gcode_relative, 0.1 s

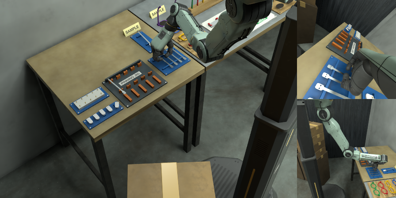R 552 -192 24, -2 -6 -100, 35 94 -7, 3, tips 23 40 129, 24 72 130, 8 52 89, -13 49 79. Base. Camera -288 944 1324, 43 -50 -75, -80 -60 -5

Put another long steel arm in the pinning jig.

G91 G1 X0.7 Y0.5 Z-5.2 A0.0 B0.0 C0.0 S2.7
